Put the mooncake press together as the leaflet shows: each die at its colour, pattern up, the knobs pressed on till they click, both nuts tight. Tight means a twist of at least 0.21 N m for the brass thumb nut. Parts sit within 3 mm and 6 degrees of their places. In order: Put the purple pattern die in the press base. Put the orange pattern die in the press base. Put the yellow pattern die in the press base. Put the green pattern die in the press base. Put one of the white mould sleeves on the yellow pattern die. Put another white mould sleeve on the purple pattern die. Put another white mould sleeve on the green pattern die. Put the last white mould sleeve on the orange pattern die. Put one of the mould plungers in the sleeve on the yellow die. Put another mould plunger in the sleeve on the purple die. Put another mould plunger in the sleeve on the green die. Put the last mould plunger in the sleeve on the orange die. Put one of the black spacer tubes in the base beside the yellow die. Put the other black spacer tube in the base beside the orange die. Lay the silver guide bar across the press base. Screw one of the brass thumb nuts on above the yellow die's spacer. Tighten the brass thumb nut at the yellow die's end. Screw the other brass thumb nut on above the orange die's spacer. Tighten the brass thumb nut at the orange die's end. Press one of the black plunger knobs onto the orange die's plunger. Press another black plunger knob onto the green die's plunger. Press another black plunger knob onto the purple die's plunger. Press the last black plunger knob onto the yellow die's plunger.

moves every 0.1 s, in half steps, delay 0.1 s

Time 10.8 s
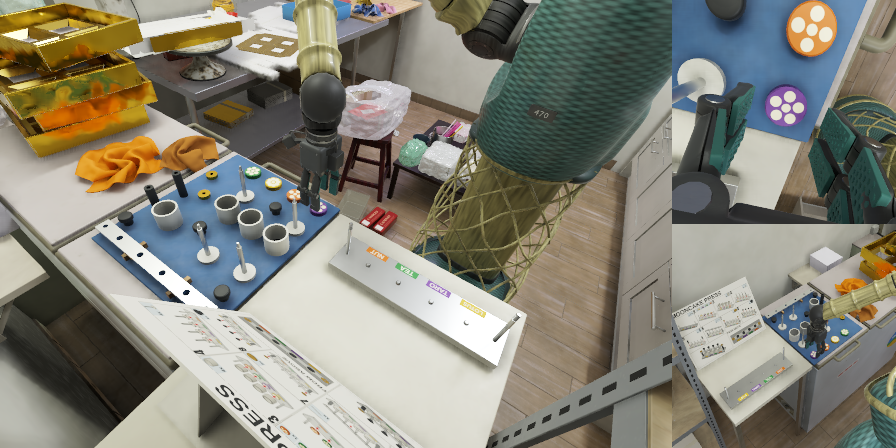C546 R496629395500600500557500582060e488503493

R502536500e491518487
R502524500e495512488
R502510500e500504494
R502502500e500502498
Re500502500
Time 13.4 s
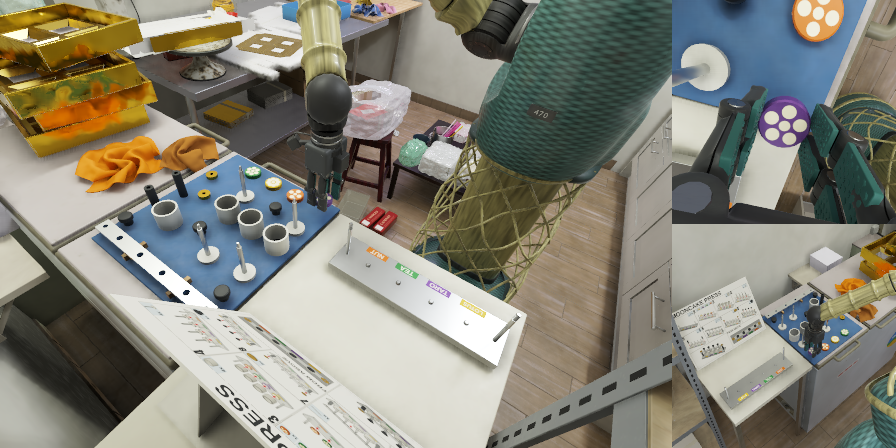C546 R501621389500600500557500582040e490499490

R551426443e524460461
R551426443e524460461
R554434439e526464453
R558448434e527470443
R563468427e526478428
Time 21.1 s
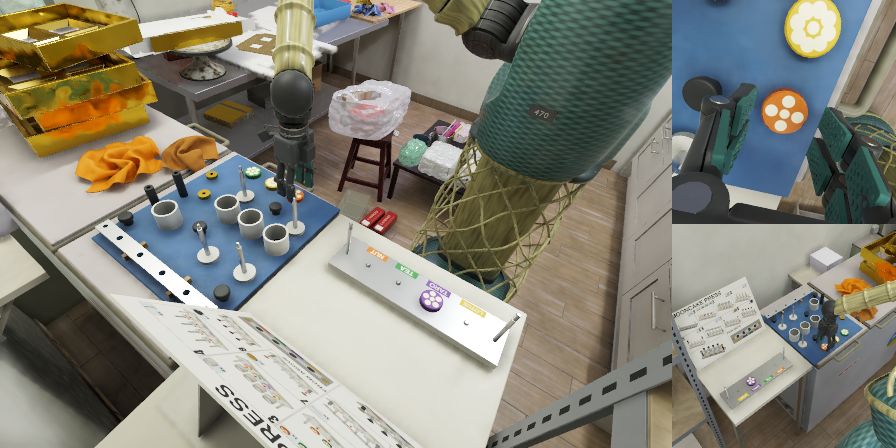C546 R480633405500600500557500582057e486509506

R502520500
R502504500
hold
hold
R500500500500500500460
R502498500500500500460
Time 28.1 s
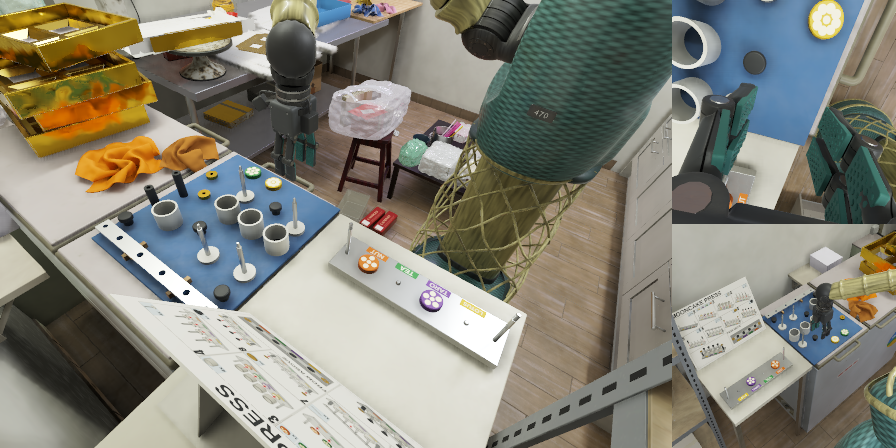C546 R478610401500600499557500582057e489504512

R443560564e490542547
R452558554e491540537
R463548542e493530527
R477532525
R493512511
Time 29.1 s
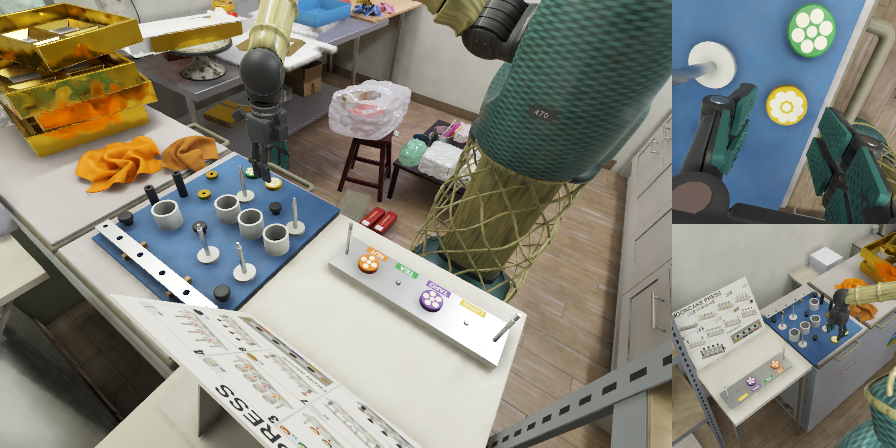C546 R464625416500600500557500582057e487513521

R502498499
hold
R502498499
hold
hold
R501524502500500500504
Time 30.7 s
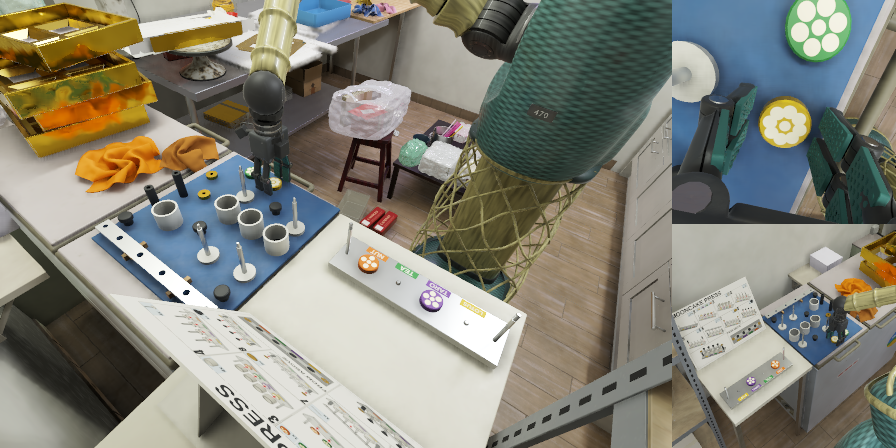C546 R465636417500600500557500582042e485516517

R502498500500500500460e499502504
R500496500
R502478499
R508458492
R529442474
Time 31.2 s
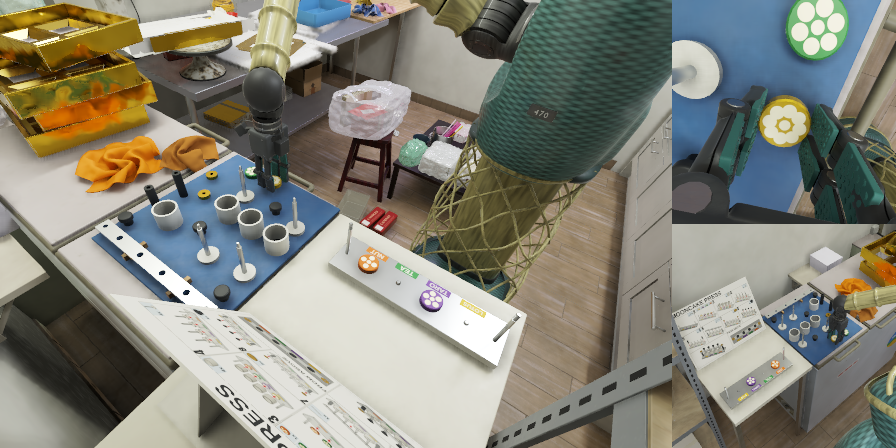C546 R465631416500600500557500582041e486514519

R550438455e510464476
R564442440e508462459
R572452433e507462446
R573458432e509460438
R573460432e512462437
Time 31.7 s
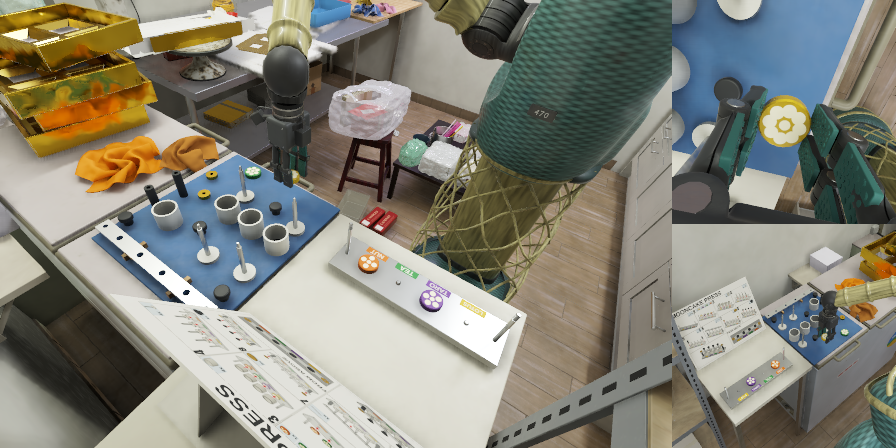C546 R482617401500600500557500582041e489504507

R573460432e512466437
R575460432e514464435
R575460430e516466434
R573460430
R573462432
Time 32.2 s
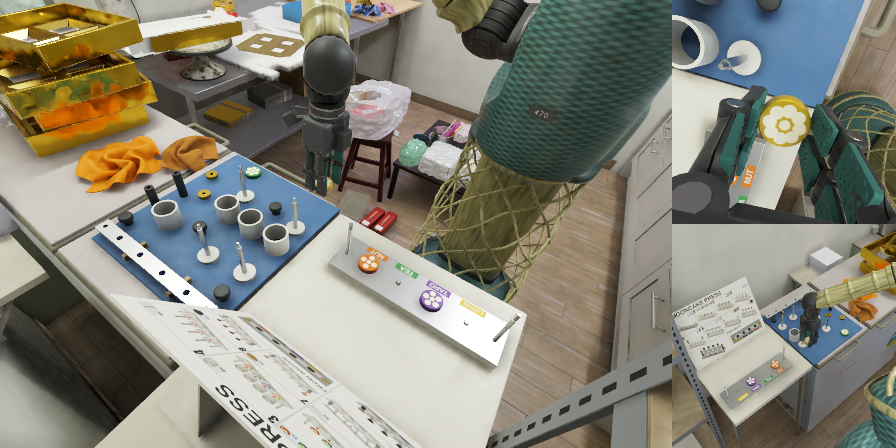C546 R502607383500600500557500582041e493494489

R575464432e523468432
R577474431e522478427
R578488429e525482418
R576504426e526488412
R576512426e529494410
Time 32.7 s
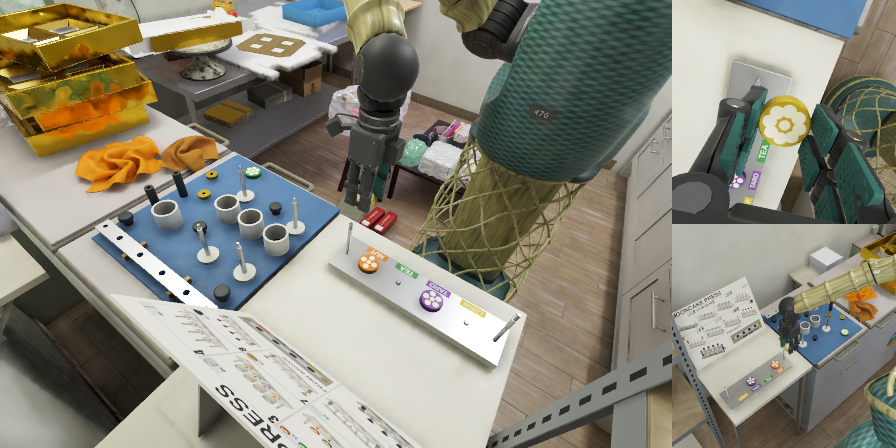C546 R522602364500600500557500582041e500487467

R577524431e529502408
R575532432e530508406
R573536432e531510407
R573536432e533514407
R573536432e537518410
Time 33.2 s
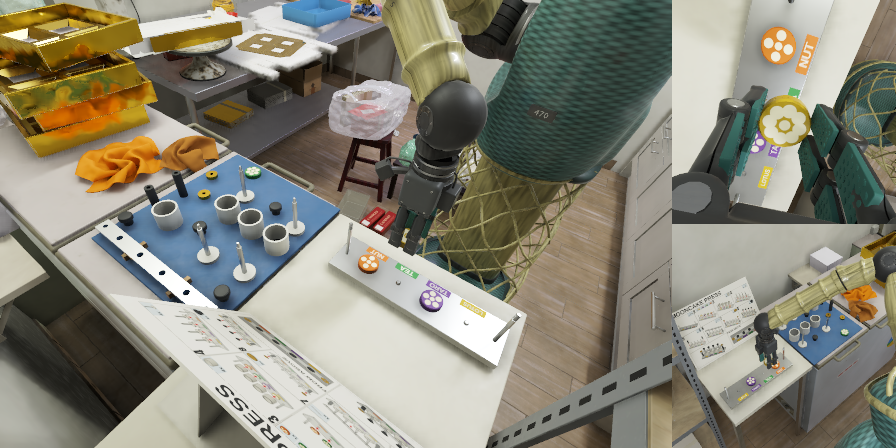C546 R542610345500600501557499582041e509489441

R575536432e541522411
R573536432e542524414
R573536432498500501500e544526414
R570540433e546530417
R565544438e544534424
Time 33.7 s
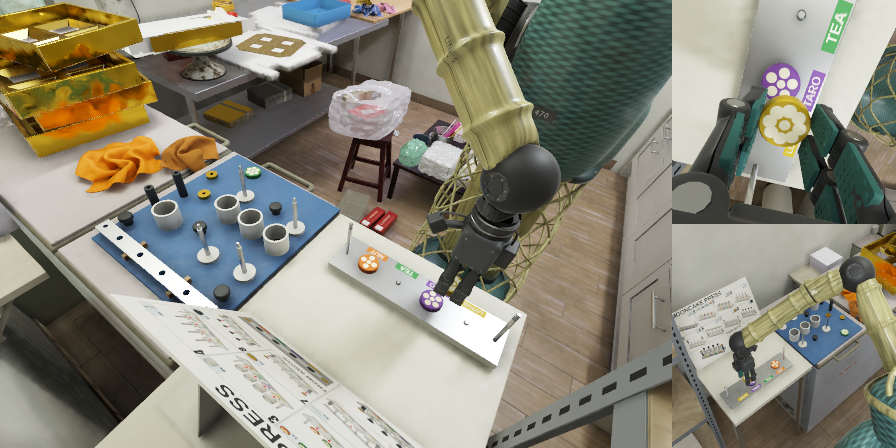C546 R562620327500600501557500582041e521496417

R543552459
R519552482
R503532497
hold
hold
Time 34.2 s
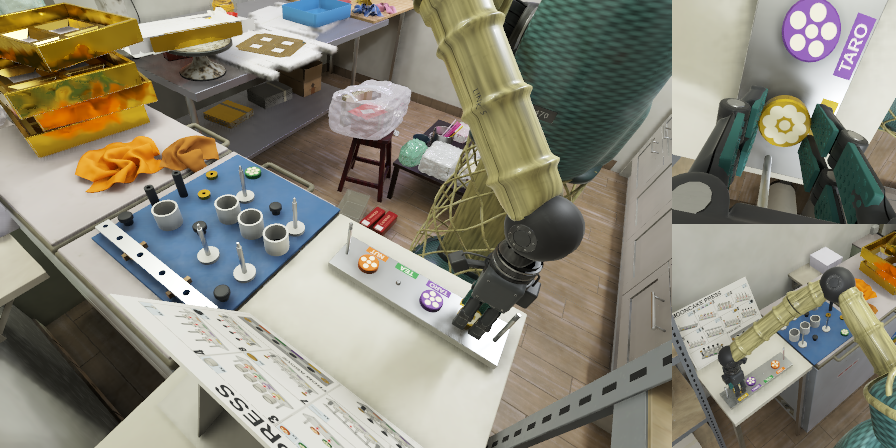C546 R568629321500600500557500582041e526501408

hold
R500504498
R499510498
R500516498
R500518498
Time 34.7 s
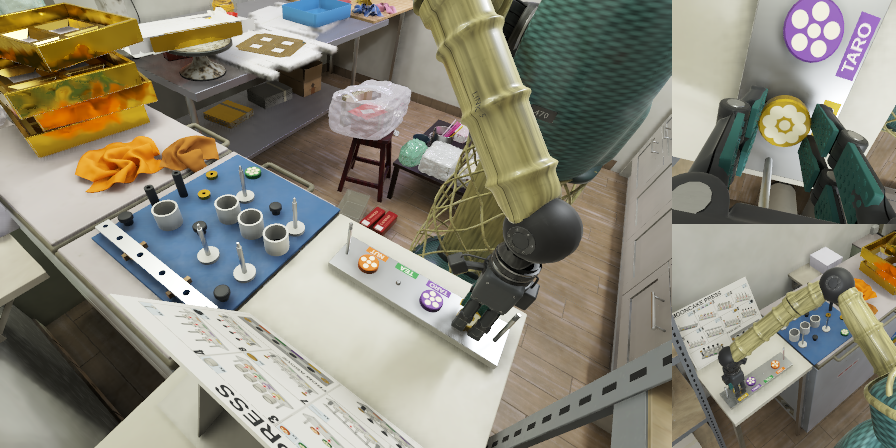C546 R568631321500600500557500582041e526503407

R500512500
hold
hold
R500502500500500500515
hold
hold
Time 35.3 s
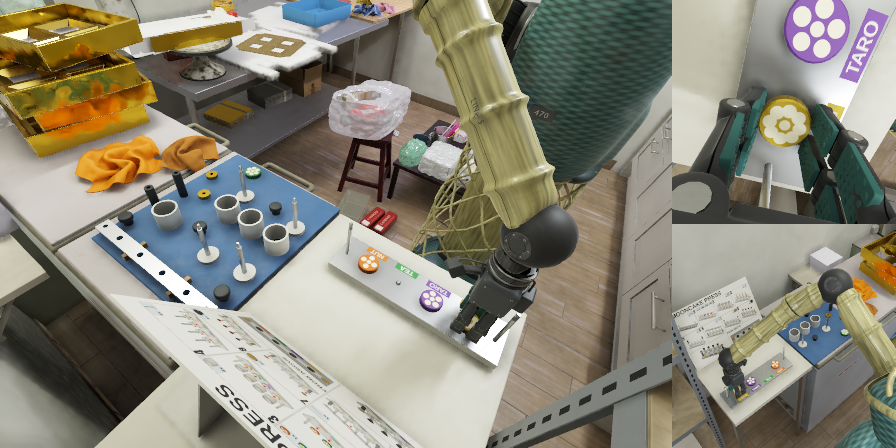C546 R568633321500600500557500582049e526503407

hold
R500488500
R500468500e495486513
R489448510e486474530
R470436530e475462551
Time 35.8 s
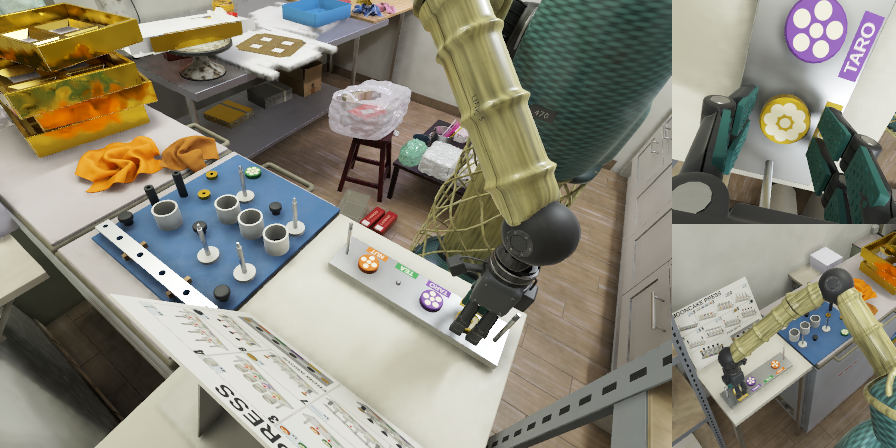C546 R568629321500600500557500582056e525500410

R449438549e464460569
R433450562e455466580
R425462568e452474585
R423464569e453478587
R425464570e455480590
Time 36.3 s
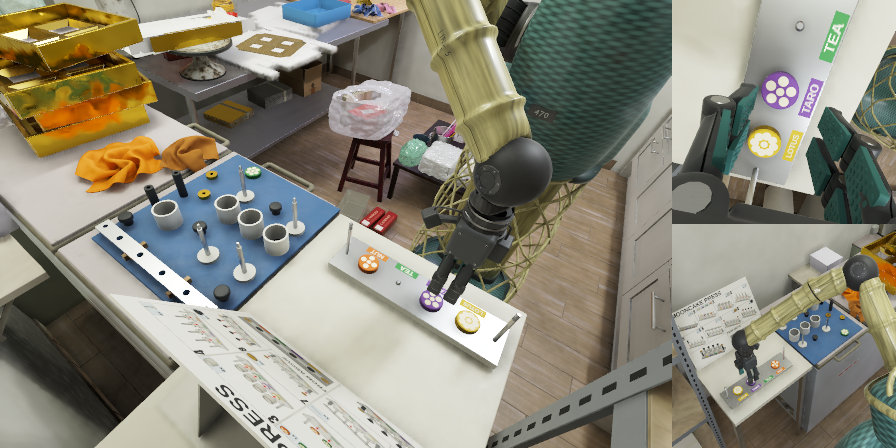C546 R552615335500600499557501582056e513491432

R425464570e459482591
R423464569e463486592
R423464567e464490594
R423468569e466492595
R422474571e469498593
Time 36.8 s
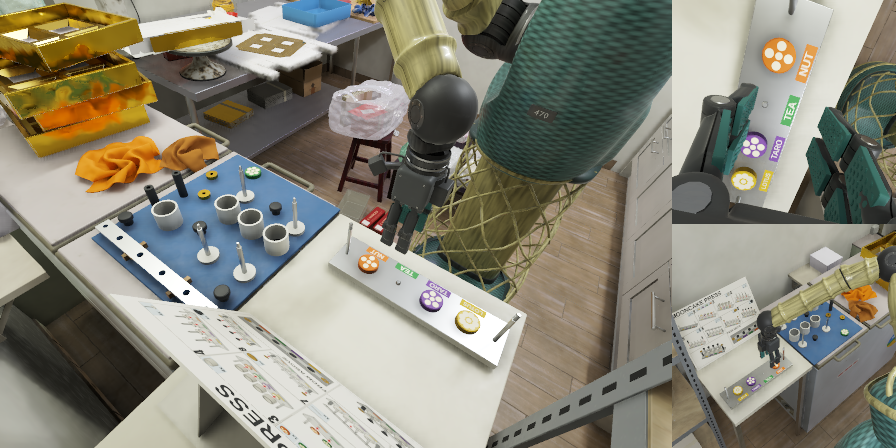C546 R531605354500600499557501582056e503488457

R422482571e471504592
R420492573e471512590
R420500573
R420504573
R420504573e479522585
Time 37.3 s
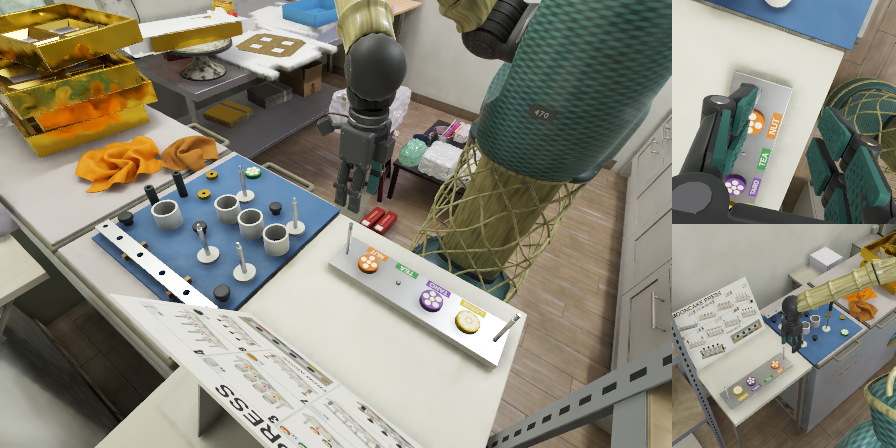C546 R510602373500600499557501582056e495491482

R420504573e479528585
R418508572e484528582
R421512571e487528577
R423520569e488532573
R423526569e489534567
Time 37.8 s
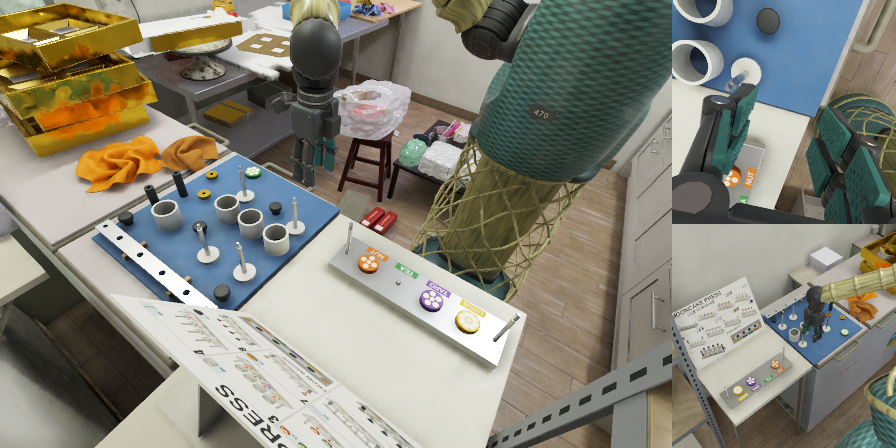C546 R488605393500600499557501582056e491499505

R423532569502500500500e490538565
R423532569e491540562
R423532569e493538560
R425532568e496538557
R428536567e497540553
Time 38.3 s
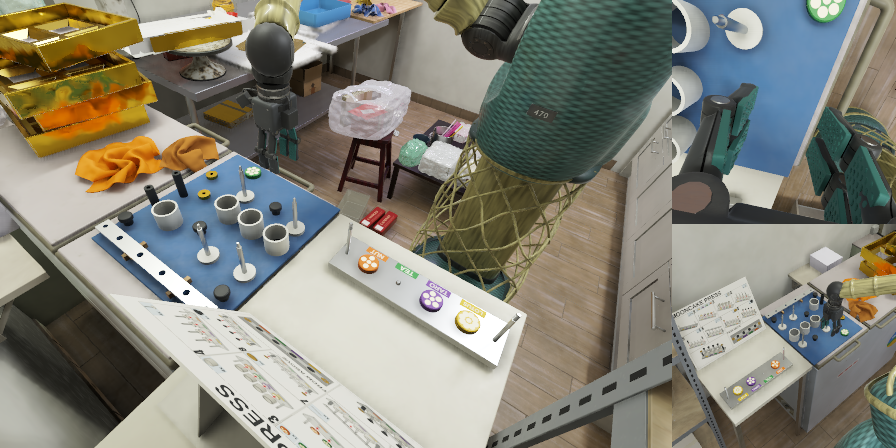C546 R467613412501600500557500582056e488510522

R428540565
R436542558
R452538544
R471526526
R489510510
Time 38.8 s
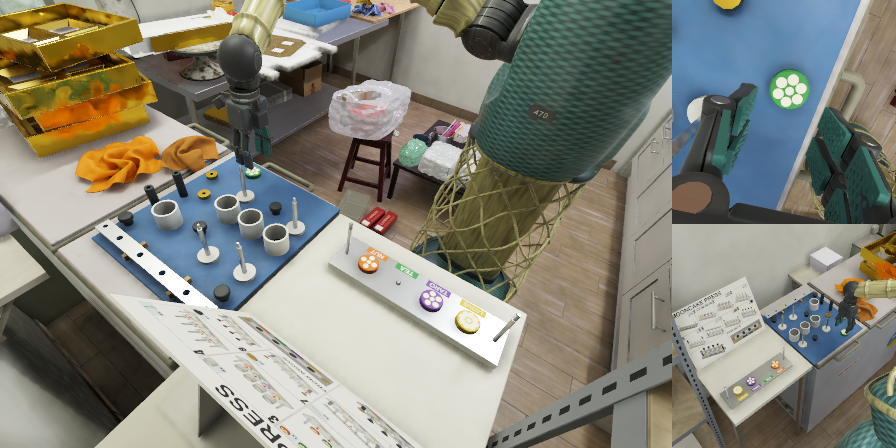C546 R451624427500600500557500582056e488518530

R500502502
hold
hold
R500524500500500500504e495512497
R500548500e490518489
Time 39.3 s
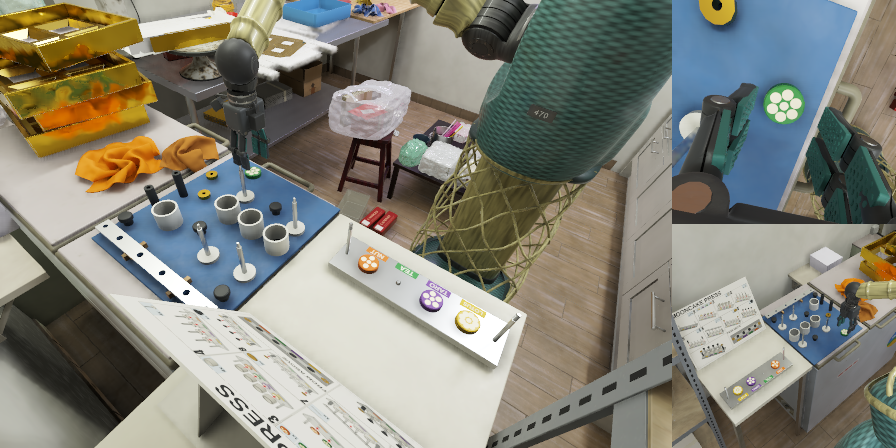C546 R450625427500600500557500582056e487519530

R500554500e489518485
R500540498
R502520499
hold
hold
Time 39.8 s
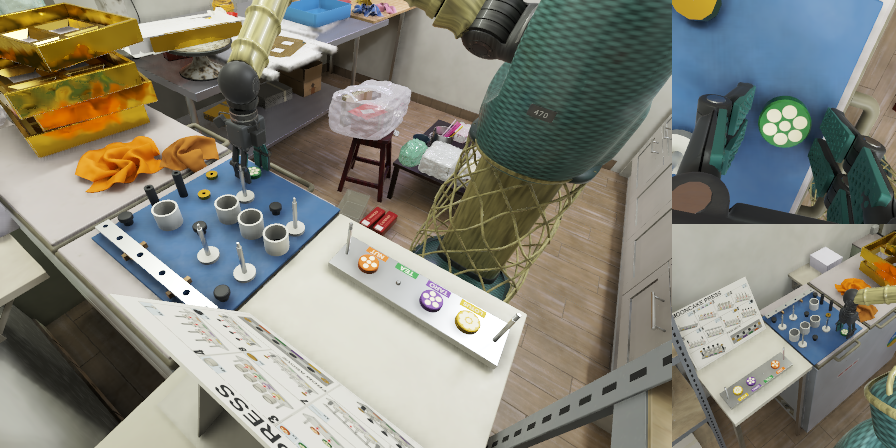C546 R449636427500600500557500582060e486522527

hold
R500498500500500500460
R500498500500500500460
R502498500500500500460
R502498499500500500460
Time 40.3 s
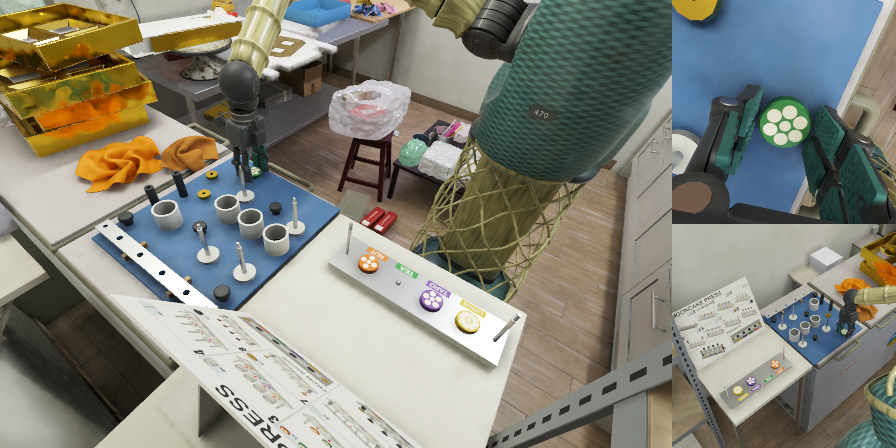C546 R449635428500600500557500582041e486522527

R502500499500500500490
R500500498500500500490
R502496500500500500490
R502478499
R508456492
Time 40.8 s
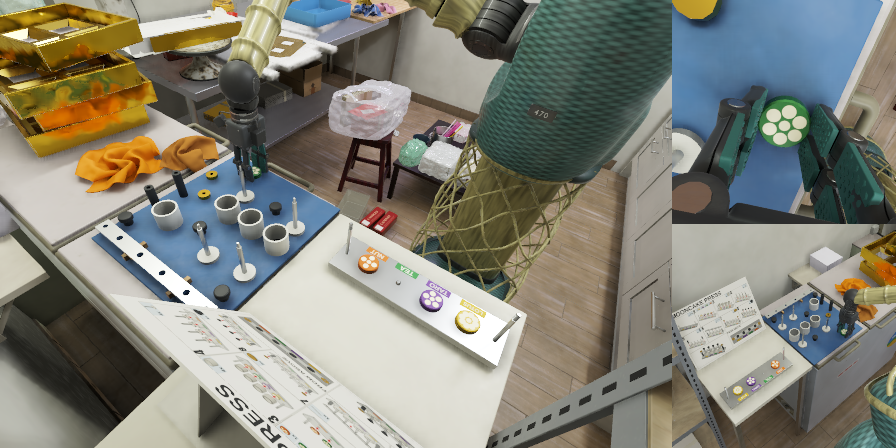C546 R449634427500600500557500582040e486521528

R530442472
R551440453e505468481
R563444439e504464466
R568448433e505460456
R571450431e506456452
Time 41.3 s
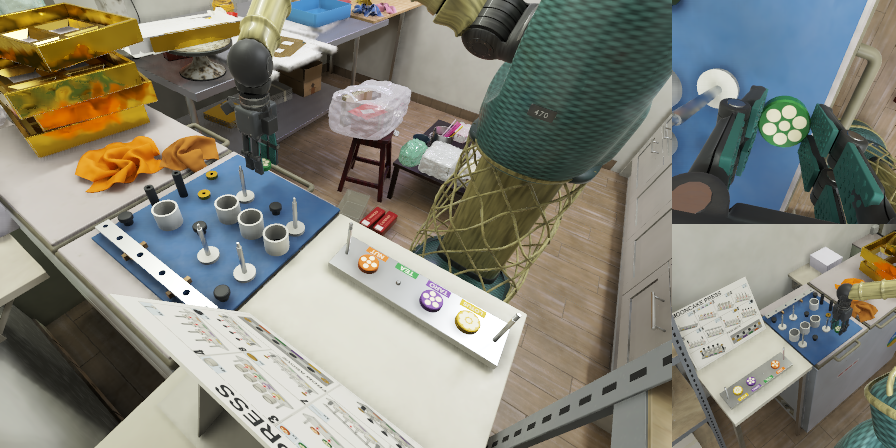C546 R462619415500600500557500582040e488512521

R570450433e506458450
R570452433e507460448
R570452433e510460445
R571456431e511460441
R573460430e512462437
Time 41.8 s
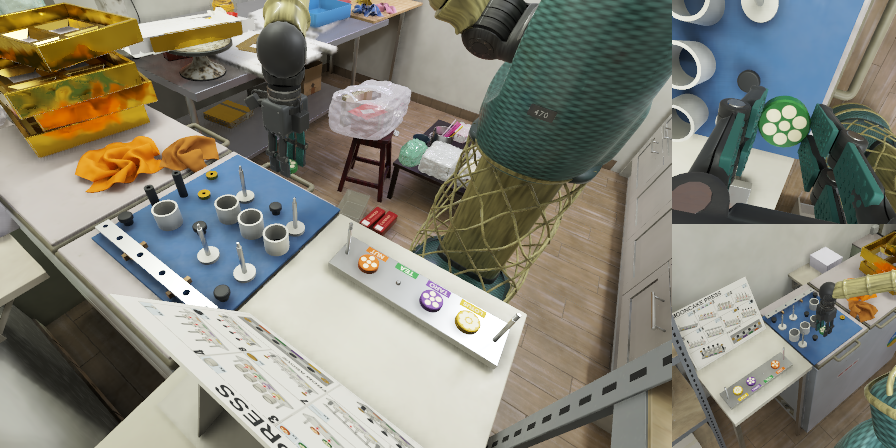C546 R481607397500600500557500582040e490500506

R576472428e513466431
R576484428e513472425
R576490426e514474419
R577492424e516476418
R577494424e519480416
